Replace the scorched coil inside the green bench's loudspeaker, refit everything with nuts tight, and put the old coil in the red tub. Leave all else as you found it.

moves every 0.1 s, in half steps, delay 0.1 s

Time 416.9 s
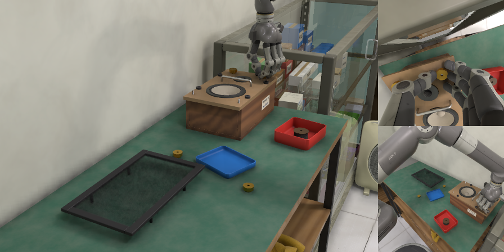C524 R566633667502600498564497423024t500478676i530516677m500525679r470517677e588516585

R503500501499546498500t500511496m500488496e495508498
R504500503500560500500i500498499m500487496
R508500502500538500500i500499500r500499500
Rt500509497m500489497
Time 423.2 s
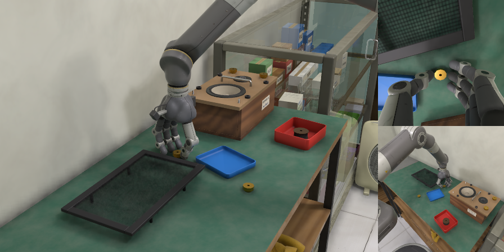C524 R490664576498600502432497574034t500470676i530528678m500528678r470527678e565530560

R500504500
hold
Rt500504500i500495500m500495500r500496500
Rt500505500i500494500r500495500
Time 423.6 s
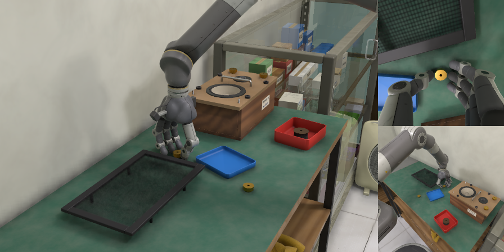C524 R490664576498600502432497574034t500471676i530527678m500528678r470527678e565531560

Rt500505500i500494500m500494500
Rt500505500i500494500m500494500r500495500
Rt500505500i500495500m500494500r500495500
Rt500501500m500500499r500495500
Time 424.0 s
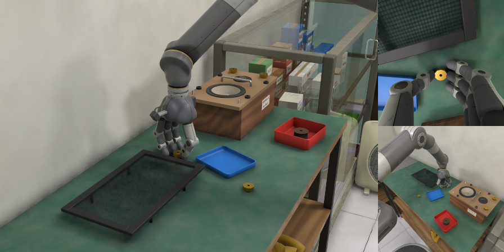C524 R490664576498600502432497574025t500474676i530520679m500522679r470521678e565531560

Rt500504499i500499499m500498499r500500499
Rt500507497i500498498m500496498r500500499
R499502503t500510496i500497498m500494498r500499499
R499488503t500509497
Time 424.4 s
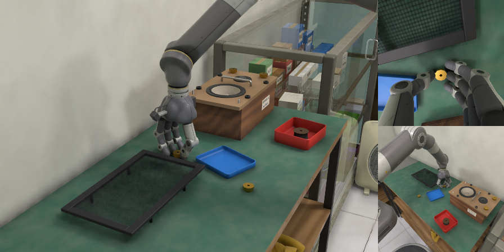C524 R490664576498600502432497574024t500475676i530517677m500523678r470519677e565531560

R500472500m500493498
R499468498m500491498
R500476500
R500488500m500490497r500499500
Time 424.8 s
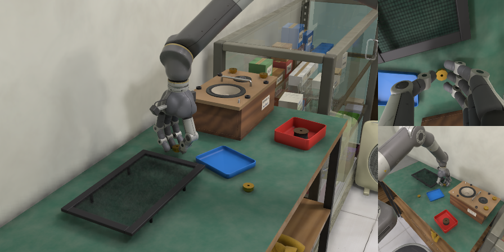C524 R490659576498600502432497574023t500478675i530515677m500524679r470518677e566527560

hold
hold
hold
R505472522500472500500
R510444544500444500500
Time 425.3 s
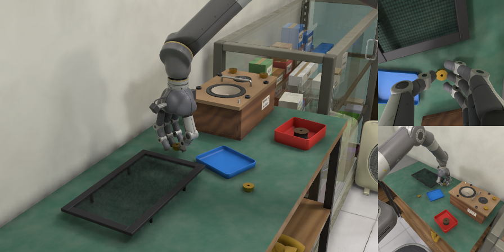C524 R490658576498600502432497574023t500477675i530515677m500524679r470517677e566526560

R516426564501430502500
R520428571500424500500
R518428575500422500500
R517430577500422500500
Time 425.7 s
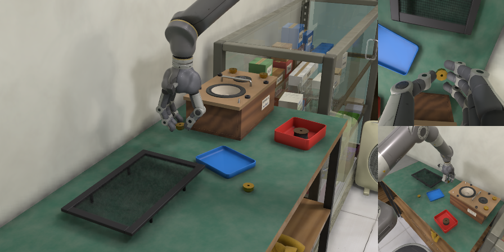C524 R493645588496600502406496533023t500477675i530515676m500524679r470517677e575519569

R519432578500422500500
R519434574498424501500e546492552
R518438572498426501500e543502554
R517440573500428500500e534506543
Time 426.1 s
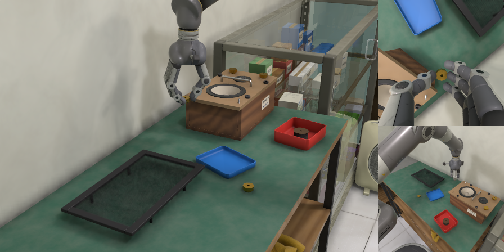C524 R497629604495600499403495474023t500477675i530515676m500524679r470517677e585515581

R516450567500428500500
R513460559498428501500
R513472554498428501500
R510494549500426500500
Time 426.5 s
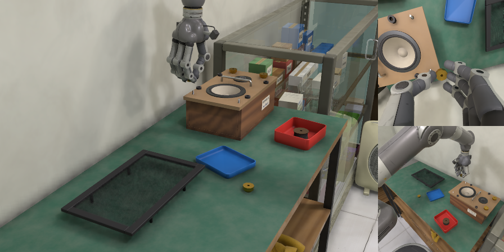C524 R501618619496600496431494428023t500477675i530515676m500524679r470517677e591517589

R507512537500426500500
R505526522500442500500t500505499i500499500m500489496
R503528510500462500500
R501518502500482500500
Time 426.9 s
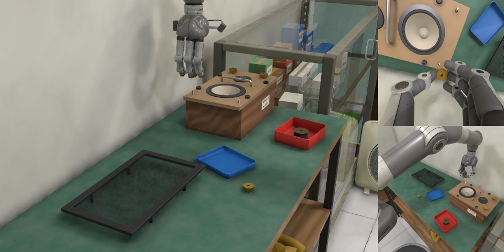C524 R503620628498600493476493403023t500477675i530515676m500524679r470517677e591524593

hold
hold
hold
hold
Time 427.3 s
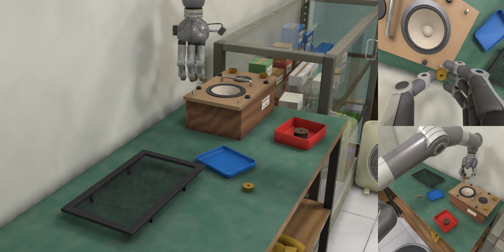C524 R503622628499600493484493402023t500476676i530514676m500523678r470517677e590526593

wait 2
R500518500
R499538498
R499542498500498500500
R499530498
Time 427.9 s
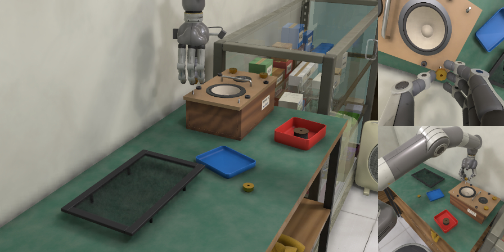C524 R503626628499600493484493402023t500476676i530514676m500523678r470517677e590528594

R501518497
R500510500
hold
R500502500
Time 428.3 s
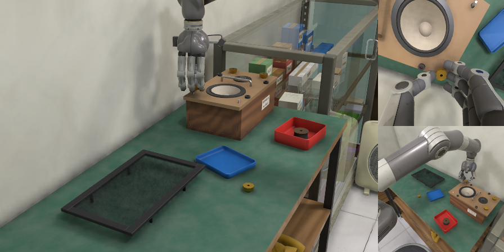C524 R503631628499600493484493401023t500476676i530514676m500523678r470517677e589530594

hold
hold
R500504500
R500508500500504500500
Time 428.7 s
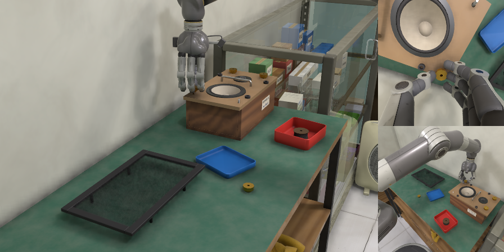C524 R503631628499600493484493401023t500476676i530514676m500523678r470517677e589530594

R500508500500514500500
R502506499500530500500
R502502499500562500500e493478483
R504500498500590500500e478460460
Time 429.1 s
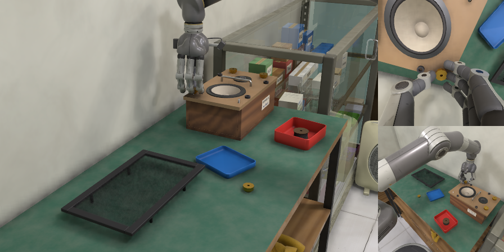C524 R503633628498600493473493404023t500476676i530514676m500523678r470517677e589530594

R504500498500600500500e474456448
R502498499500600500500
R504498498500600500500
R504498498500600500500
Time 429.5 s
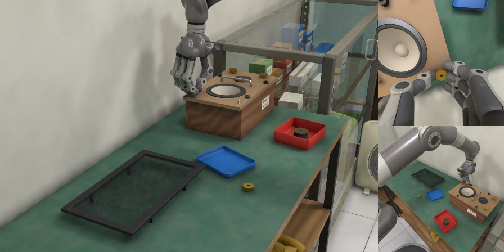C524 R503633628494600496417493445023t500476676i530514676m500523678r470517677e585522586

R502498499500598500500
R501500497500598500500
R501498497500600500500
R501498497500600500500
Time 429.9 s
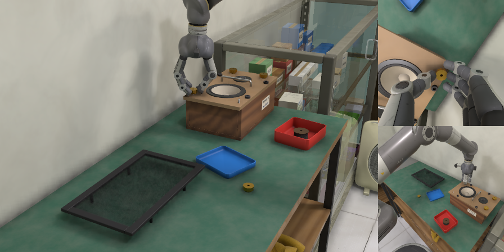C524 R503633627493600501402493517023t500477676i530514676m500523678r470517677e582519579

R499500498500600500500
R499500498502602499500
R499500498502602499500
R499500498500602500500
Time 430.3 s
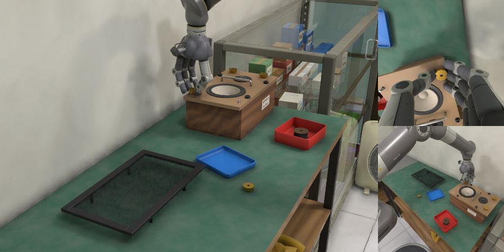C524 R503633627496600505442493581023t500477676i530514676m500523678r470517677e576518571

R499498498500604500500
R497498499502604499500
R498500501502604499500
R498500501501604502500
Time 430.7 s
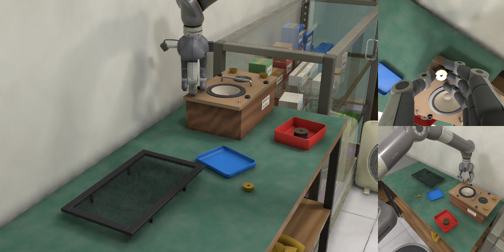C524 R503633627502600507516493598023t500477676i530514676m500523678r470517677e571522565

R498500501501602502500
R498498501500604500500
R499500503500604500500
R499500503502604499500
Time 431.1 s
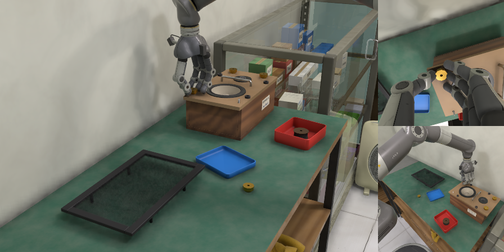C524 R503633627505600504582493557023t500476676i530514676m500523678r470517677e566528561

R499498503502604499500
R499500503500602500500
R502500504500602500500
R502500504500604500500
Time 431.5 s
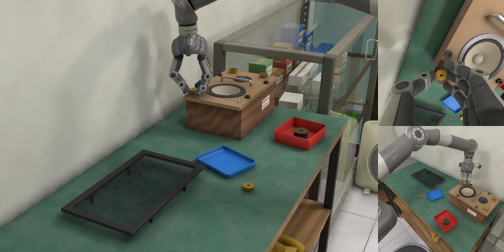C524 R502633627507600499598493482023t500476676i530514676m500523678r470517677e563534560

R502500504500578500500
R501500502500534500500
hold
hold
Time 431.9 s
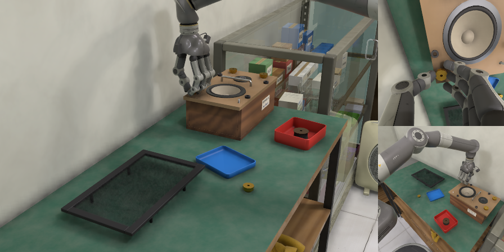C524 R502633627505600496574493433023t500476676i530514676m500523678r470517677e562537560

R501498502500500500500t500505499m500493498
R501496502500498500500t500501500m500498500
R503490501502484504500t500499500i500501500m500501500r500501500
R503486501503466505500t500498500i500503500m500502500r500503500
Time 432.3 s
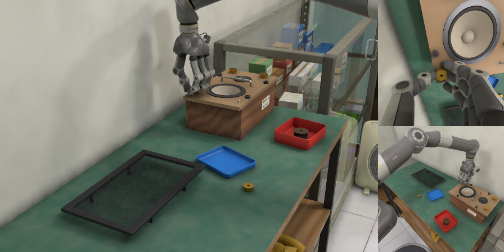C524 R502633627505600496576494435024t500476676i530514676m500524679r470517677e562537560

R502488499503434505500t500496499i500504500m500503499r500504500
R499498498501404502500t500495499i500507500m500504499r500507500
R499502498500392500500t500496500i500509501m500502500r500507501
R499500498500392500500i500508501m500501500
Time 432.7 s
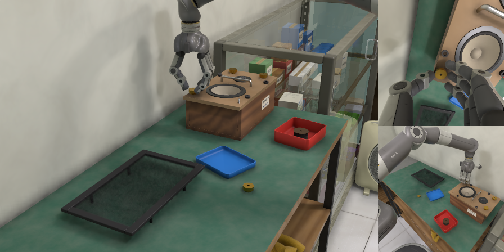C524 R502631627503600499599497486031t500472675i530519676m500527678r470522677e564531559

R501498497500392500500r500503501
R501498497500390500500i500503501
R502500499500392500500r500501500
R501500497500392500500r500501500
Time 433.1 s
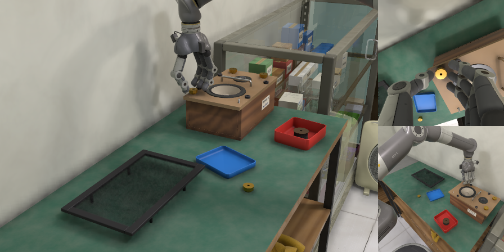C524 R502631627503600502577497564033t500471676i530526678m500527678r470526678e567527562

R504500498500392500500
R502498499500390500500
R503500501500390500500
R502500499500392500500
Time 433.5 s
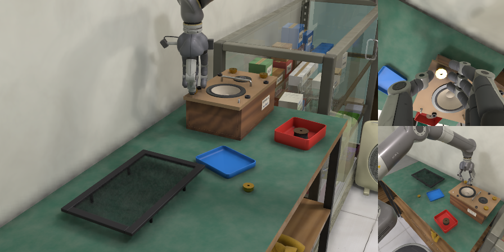C524 R503631627500600504504496600033t500471676i530526678m500527678r470527678e571522566

R503500501500394500500
R503500501499396498500
R501498502499396498500
R501498502498396501500
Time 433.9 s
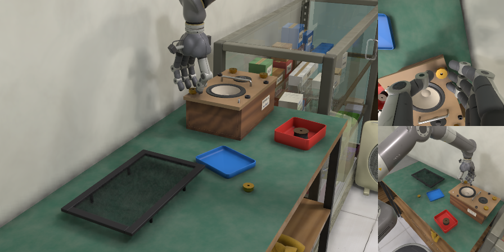C524 R503631627498600503431497572033t500471676i530526678m500527678r470527678e576519572

R501500502498396501500
R501500502500398500500
R501500502500398500500
R499500503500400500500
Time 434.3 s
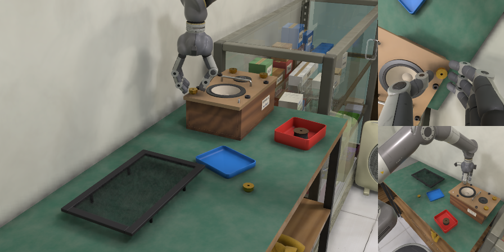C524 R503631627497600500400497501033t500471676i530526678m500527678r470527678e580519578

R499500503500400500500
R500500500500402500500
R500500500500402500500e517516532
R499500503500400500500
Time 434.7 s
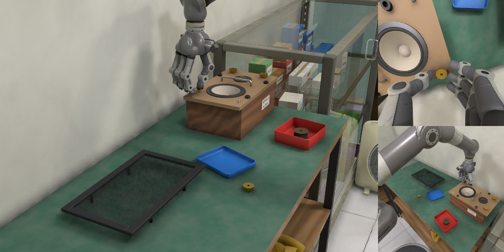C524 R503631627497600498427497432033t500471676i530526678m500527678r470527678e583521583

R499502503500408500500
R497510499500430500500
R497514499500456500500
R500510500500480500500
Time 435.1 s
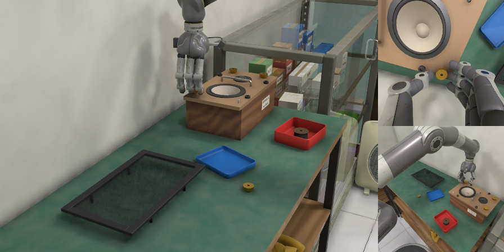C524 R503632628499600497479497402033t500471676i530526678m500527678r470527678e585525588

hold
hold
Rt500505500i500495500m500495500r500495500
hold
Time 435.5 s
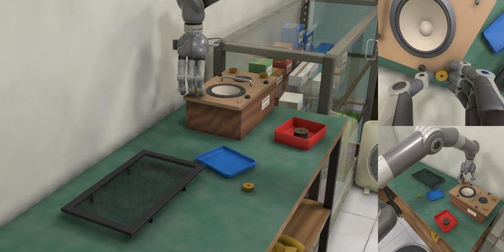C524 R503633628499600497484497401033t500471676i530526678m500527678r470527678e585526589

Rt500505500i500495500m500495500
Rt500505500i500495500m500500499r500495500
Rt500502500i500495500r500495500
Rt500502499i500499500m500497499r500499500
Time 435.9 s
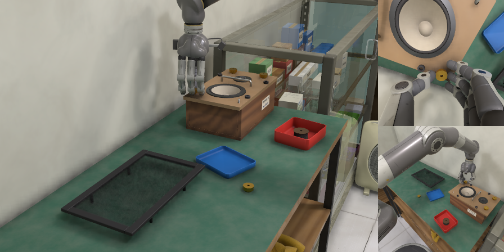C524 R503633628499600497484497401026t500476676i530520678m500525678r470521678e585526589

Rt500505498i500499499m500493499r500499499
Rt500509496i500498498m500491498r500498498
R502500499500510500500
R502500499499546498500t500510497i500497499m500491498r500497499e483488473
R502500499499584498500t500509497
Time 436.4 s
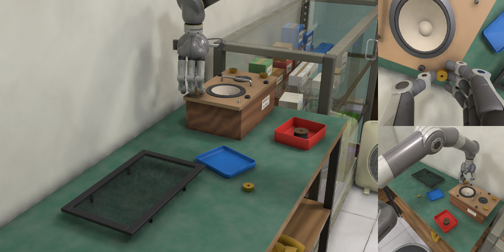C524 R503633628499600497481497402024t500478675i530517676m500525678r470518676e585526588

R501498497502600499500t500508498r500499500e484480466
R501498497501602502500
R501500497500602500500
R501500497500602500500
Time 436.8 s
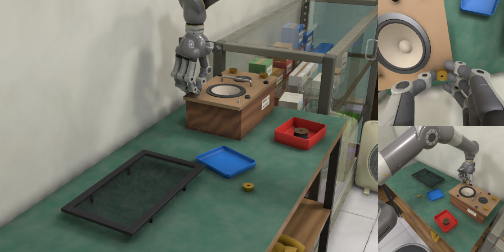C524 R503633628497600498423496437024t500478675i530515676m500525678r470516676e581522582

R499500498500600500500
R499500498500600500500
R499500498500604500500
R499500498502606499500
